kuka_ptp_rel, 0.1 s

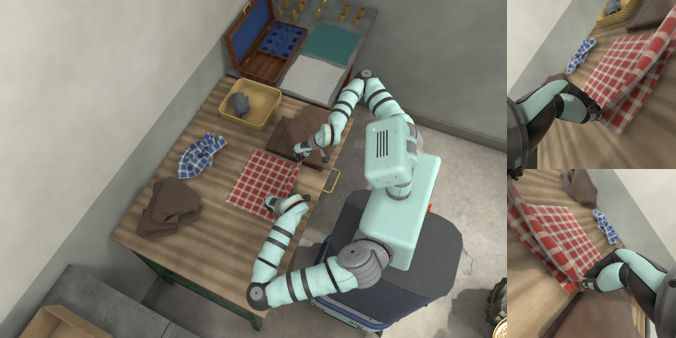R joints 74 68 -63 142 79 -98 109, 420 -138 898, -2 0 -100, 97 22 -2, 0, tips 12 35 105, 18 41 105, 3 40 106. L joints 65 54 -53 138 80 -114 113, 426 104 890, 0 0 -100, -98 22 0, 0, tips 14 -33 106, 18 -45 106, 4 -40 105. Torso joints 185. Base. Camera 185 601 2148, 27 -43 -86, -89 -45 -5

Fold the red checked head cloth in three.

R: PTP_REL {A1 -0.49, A2 0.70, A3 0.60, A4 -0.04, A5 0.73, A6 2.18, A7 -4.11}
L: PTP_REL {A1 0.01, A2 -0.01, A3 -0.09, A4 0.16, A5 0.02, A6 -0.14, A7 0.23}
